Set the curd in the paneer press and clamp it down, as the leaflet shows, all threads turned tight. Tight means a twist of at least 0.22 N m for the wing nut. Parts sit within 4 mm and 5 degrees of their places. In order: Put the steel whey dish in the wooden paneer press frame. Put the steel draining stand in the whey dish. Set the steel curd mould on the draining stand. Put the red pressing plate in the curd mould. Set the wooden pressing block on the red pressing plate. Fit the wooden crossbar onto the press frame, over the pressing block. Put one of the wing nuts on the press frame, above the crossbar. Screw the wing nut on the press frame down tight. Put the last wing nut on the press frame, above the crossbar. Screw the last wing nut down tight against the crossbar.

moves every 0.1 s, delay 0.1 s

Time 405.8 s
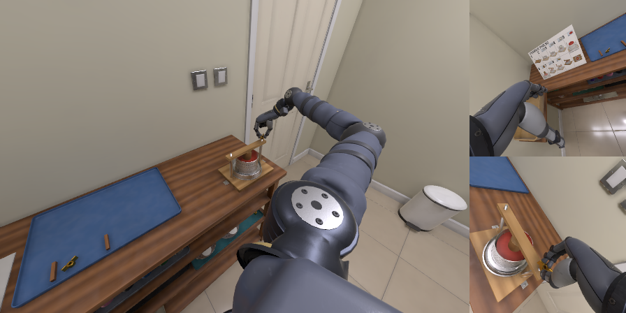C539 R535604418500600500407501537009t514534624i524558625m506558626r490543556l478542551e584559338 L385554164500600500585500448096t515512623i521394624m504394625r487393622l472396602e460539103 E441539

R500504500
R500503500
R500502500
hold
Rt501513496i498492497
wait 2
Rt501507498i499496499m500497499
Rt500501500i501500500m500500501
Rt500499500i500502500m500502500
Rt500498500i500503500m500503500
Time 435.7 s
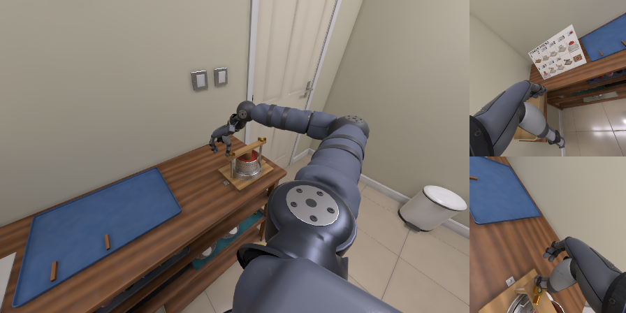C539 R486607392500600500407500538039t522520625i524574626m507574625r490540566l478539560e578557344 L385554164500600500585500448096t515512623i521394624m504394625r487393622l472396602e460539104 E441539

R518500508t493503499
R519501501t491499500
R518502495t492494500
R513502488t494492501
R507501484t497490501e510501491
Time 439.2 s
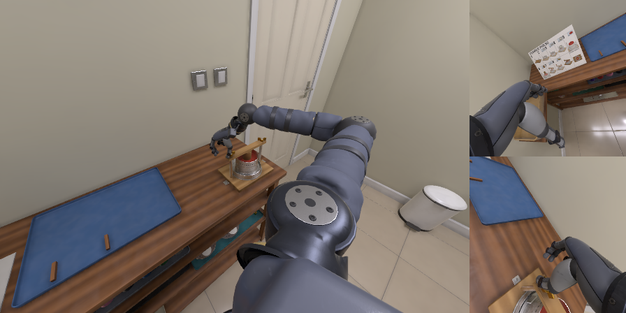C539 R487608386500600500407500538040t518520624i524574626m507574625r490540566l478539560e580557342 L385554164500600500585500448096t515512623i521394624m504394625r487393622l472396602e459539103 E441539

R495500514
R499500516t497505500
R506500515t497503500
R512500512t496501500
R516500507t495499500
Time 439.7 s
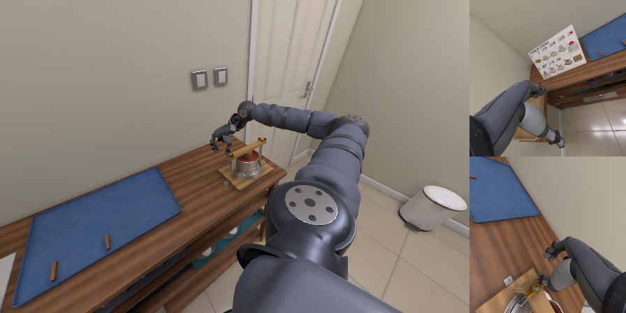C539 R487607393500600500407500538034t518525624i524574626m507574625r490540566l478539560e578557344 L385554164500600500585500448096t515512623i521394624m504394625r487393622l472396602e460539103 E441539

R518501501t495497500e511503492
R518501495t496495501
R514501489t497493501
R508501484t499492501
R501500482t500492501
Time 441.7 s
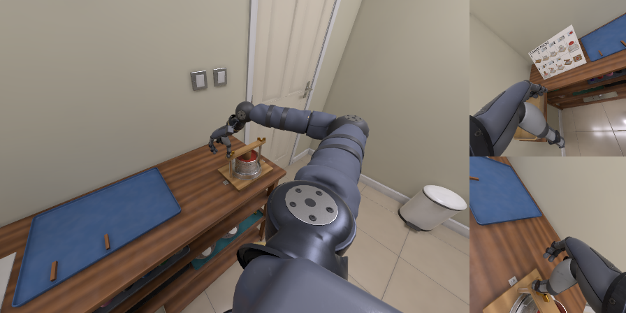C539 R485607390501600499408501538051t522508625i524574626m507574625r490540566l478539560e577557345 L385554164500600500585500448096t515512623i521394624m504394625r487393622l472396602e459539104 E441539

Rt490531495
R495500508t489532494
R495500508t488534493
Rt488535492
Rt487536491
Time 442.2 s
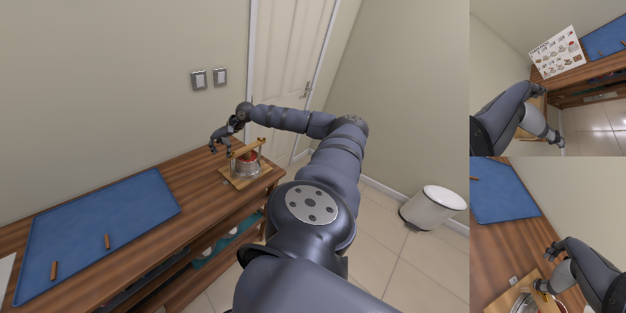C539 R485607390501600499408501538048t520511625i524574626m507574625r490540566l478539560e576557345 L385554165500600500585500448096t515512623i521394624m504394625r487393622l472396602e459539104 E441539

Rt487537490
R496500505t486529493i500509500m500509500
R499500495t485519496i500517500m500518500
R501498490t484510499i500521500m500521500
R501493494t489505499
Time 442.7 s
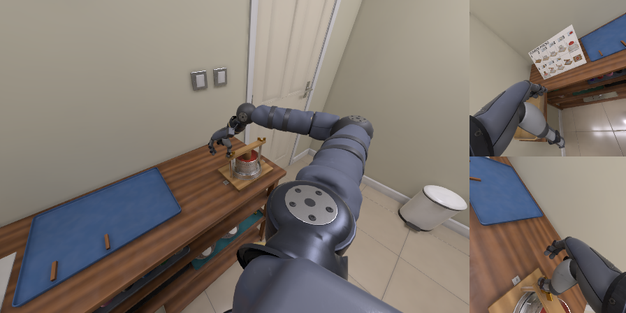C539 R486607386500600500408500539053t510518624i524586626m507586626r490540566l478539560e579557343 L385554164500600500585500448096t515512623i521394624m504394625r487393622l472396602e459539104 E441539

R500486499t491498499
R501476500t496493500
R505468497t499490500 L500500500
R510463490t507485501e507504495 L500500501
R514461484t511485500
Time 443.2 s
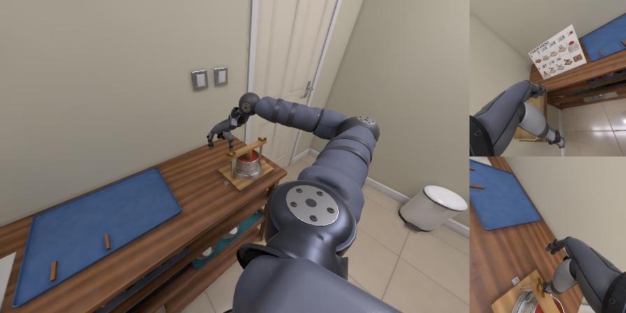C539 R488596383500600500407500538071t503511624i524597626m507596625r490540566l478539560e581556341 L385554164500600500585500448096t515512623i521394624m504394625r487393622l472396602e460539103 E441539

R516465480t510489500
R516472479
R513478482t503497500 L500500499
R510483487
R507489492
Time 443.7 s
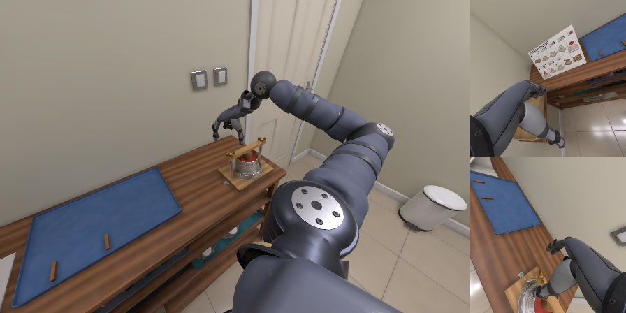C539 R496580373500600501407499538085t515497625i524597626m507596625r490540566l478539560e587558335 L385554164500600500585500448096t515512623i521394624m504394625r487393622l472396602e459539104 E441539

R503493495
R501497498
hold
hold
hold
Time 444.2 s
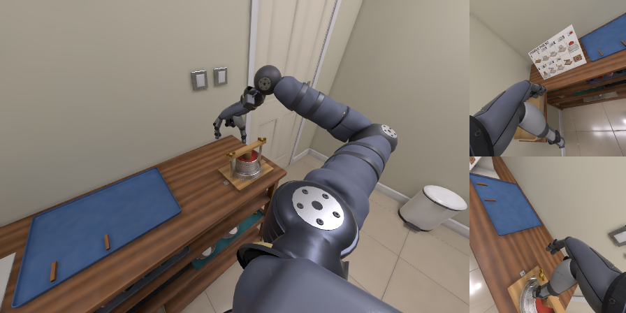C539 R497577371500600500407500538085t515497625i524597626m507596625r490540566l478539560e588558334 L385554164500600500585500448096t515512623i521394624m504394625r487393622l472396602e459539103 E441539

hold
hold
hold
hold
hold
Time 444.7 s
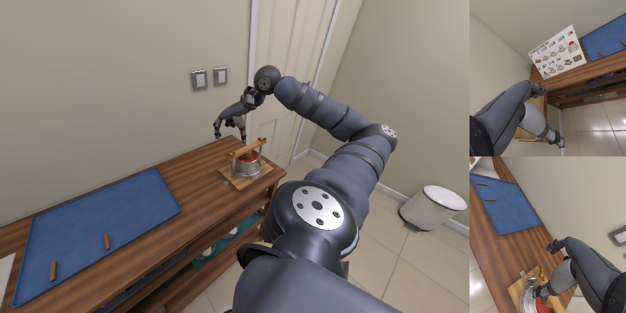C539 R497577371500600500407500538085t515497625i524597626m507596625r490540566l478539560e588558334 L385554164500600500585500448096t515512623i521394624m504394625r487393622l472396602e459539103 E441539

done
